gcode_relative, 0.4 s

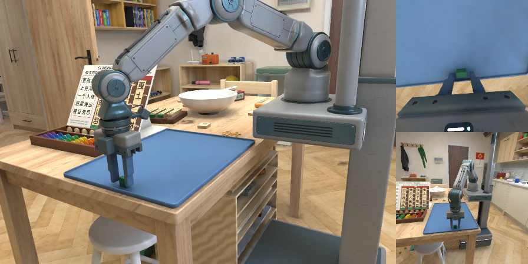R 355 593 30, 1 1 -100, -100 3 -1, 38. Base. Camera -159 1058 334, 51 -81 -28, -85 -52 -5

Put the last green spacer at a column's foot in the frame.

G91 G1 X0.0 Y0.3 Z-0.3 A0.0 B0.0 C0.3 S15.9
